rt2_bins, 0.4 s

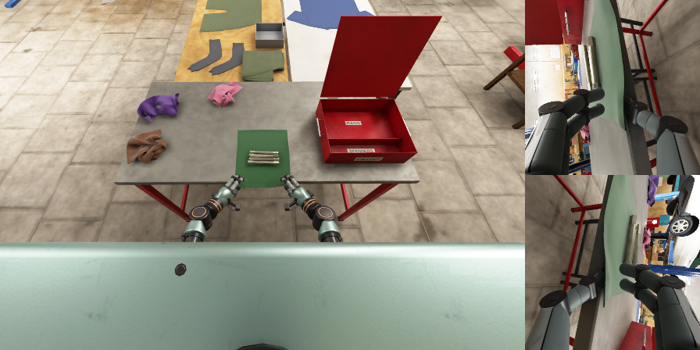R 465 -96 878, 78 50 -38, 32 21 93, 15, tips 0 -15 143, 12 17 145, -12 17 145. L 465 96 877, 78 -50 -38, -32 20 -93, 18, tips 0 18 143, 12 -18 145, -12 -18 145. Base. Head 0 63. Camera 114 0 1638, 45 0 -89, 0 -100 0

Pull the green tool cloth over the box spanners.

0 130 127 134 128 128 128 247 128 124 132 128 130 130 128 130 130 129 129 133 128 128 128 255 128 121 126 128 136 127 128 135 126 128 128 128 128 128
